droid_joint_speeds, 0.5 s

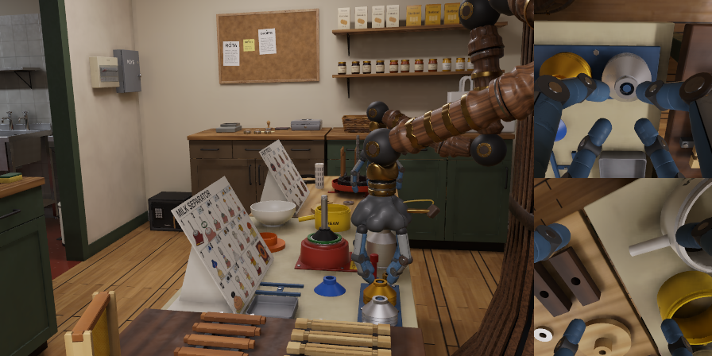R joints 51 -15 -26 125 -7 -112 -49, 400 -349 920, -1 0 -100, 93 36 -1, 148, tips 0 -84 179, 84 0 179, 0 84 179, -83 0 179. L joints 99 72 -129 117 54 -67 -12, 383 488 903, 0 -1 -100, -72 70 0, 46, tips 0 33 179, 33 0 179, 0 -32 179, -32 0 179. Torso joints 553. Base. Camera 382 1612 1337, 22 -96 -19, -98 -22 -3

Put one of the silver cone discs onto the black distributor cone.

[0.00, 0.00, 0.00, 0.00, 0.00, 0.00, 0.00, 0.24, 0.000, 0.000, 0.000, 0.000, 0.000, 0.000, 0.000, 0.000, 0.000, 0.000, 0.000, 0.000, -0.02, -0.08, -0.05, -0.14, -0.05, 0.06, -0.02, 0.77, 0.000, 0.000, 0.000, 0.000, 0.000, 0.000, 0.000, 0.000, 0.000, 0.000, 0.000, 0.000, 0.000, 0.000, 0.000, 0.000]
